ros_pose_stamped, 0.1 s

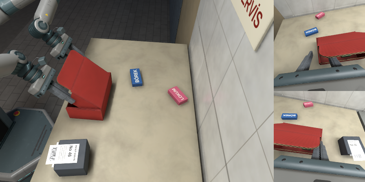R 612 -110 131, 65 0 -76, 1 -100 1, 2. L 611 116 130, 66 0 -76, -1 -100 -1, 60. Base. Camera 934 -628 815, -5 66 -75, 100 9 1
right_pose: {position: {x: 0.6120, y: -0.1098, z: 0.1306}, orientation: {x: 0.938, y: 0.006, z: 0.348, w: 0.002}}
right_gripper: {position: 0.0022}
left_pose: {position: {x: 0.6112, y: 0.1160, z: 0.1302}, orientation: {x: -0.937, y: 0.005, z: -0.350, w: 0.003}}
left_gripper: {position: 0.0596}
base: {forward: 0.0000, left: 0.0000, turn_left: 0.000}

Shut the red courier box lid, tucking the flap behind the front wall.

right_pose: {position: {x: 0.6119, y: -0.1096, z: 0.1306}, orientation: {x: 0.936, y: 0.005, z: 0.351, w: 0.002}}
right_gripper: {position: 0.0044}
left_pose: {position: {x: 0.6091, y: 0.1154, z: 0.1327}, orientation: {x: -0.937, y: 0.005, z: -0.349, w: 0.002}}
